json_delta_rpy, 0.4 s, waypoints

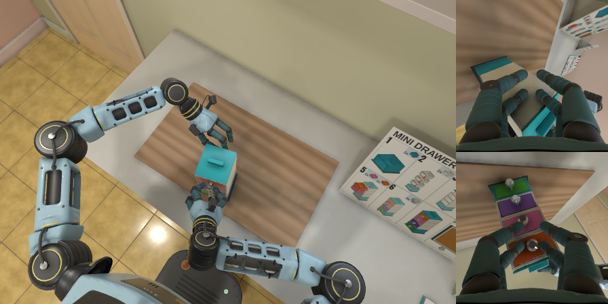R 386 82 1027, 62 40 -68, -22 91 34, 23, tips 18 -20 131, 19 20 131, -19 20 131, -19 -20 131. L 543 118 1038, -4 -72 -69, 15 -69 71, 12, tips 19 14 131, 19 -14 131, -19 -14 131, -19 14 131. Base. Camera 253 -73 1855, 31 19 -93, 51 -86 0

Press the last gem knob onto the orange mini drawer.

{"right": {"position": {"x": -16.4, "y": -2.1, "z": -0.4}, "grip": 0.12, "thumb": {"thumb_x": 0.0, "thumb_y": 5.0, "thumb_z": 0.0}, "index": {"index_x": 0.0, "index_y": -5.0, "index_z": 0.0}, "middle": {"middle_x": 0.0, "middle_y": -5.0, "middle_z": 0.0}, "ring": {"ring_x": 0.0, "ring_y": 5.0, "ring_z": 0.0}}, "left": {"position": {"x": -0.4, "y": -0.3, "z": 0.2}, "grip": 0.12, "thumb": {"thumb_x": 0.0, "thumb_y": 0.2, "thumb_z": 0.1}, "index": {"index_x": 0.0, "index_y": -0.3, "index_z": 0.1}, "middle": {"middle_x": 0.0, "middle_y": 1.4, "middle_z": -0.2}, "ring": {"ring_x": 0.0, "ring_y": 0.2, "ring_z": 0.0}}}
